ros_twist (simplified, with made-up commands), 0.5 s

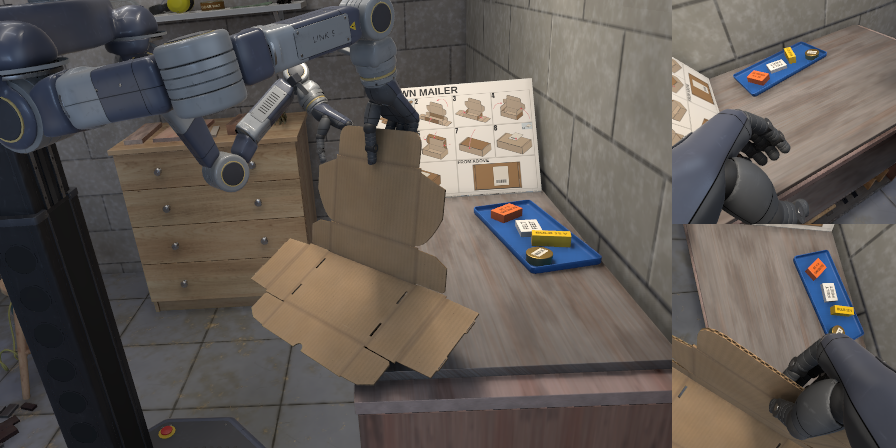R 569 -48 1097, -30 -25 -92, 67 64 -39, 0, tips 16 39 123, 21 51 124, 6 51 125, -12 52 119, -27 50 108. L 473 309 993, -8 -46 -88, -99 17 0, 52, tips 15 -13 125, 21 -80 125, 4 -80 125, -12 -81 122, -27 -83 110. Base. Camera 570 -968 1390, -8 91 -41, 99 5 -9

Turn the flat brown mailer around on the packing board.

right_twist: {linear: {x: 0.139, y: 0.011, z: -0.008}, angular: {x: 0.38, y: -0.10, z: -0.99}}
right_gripper: {position: 0.000}
right_thumb: {thumb_x: 0.000, thumb_y: 0.000, thumb_z: 0.000}
right_index: {index_x: 0.000, index_y: 0.000, index_z: 0.000}
right_middle: {middle_x: 0.000, middle_y: 0.000, middle_z: 0.000}
right_ring: {ring_x: 0.000, ring_y: 0.000, ring_z: 0.000}
right_little: {little_x: 0.000, little_y: 0.000, little_z: 0.000}
left_twist: {linear: {x: 0.000, y: 0.000, z: 0.000}, angular: {x: 0.00, y: 0.00, z: 0.00}}
left_gripper: {position: 0.052}
left_thumb: {thumb_x: 0.000, thumb_y: 0.000, thumb_z: 0.000}
left_index: {index_x: 0.000, index_y: 0.000, index_z: 0.000}
left_middle: {middle_x: 0.000, middle_y: 0.000, middle_z: 0.000}
left_ring: {ring_x: 0.000, ring_y: 0.000, ring_z: 0.000}
left_little: {little_x: 0.000, little_y: 0.000, little_z: 0.000}
cmd_vel: {linear: {x: 0.000, y: 0.000}, angular: {z: 0.000}}
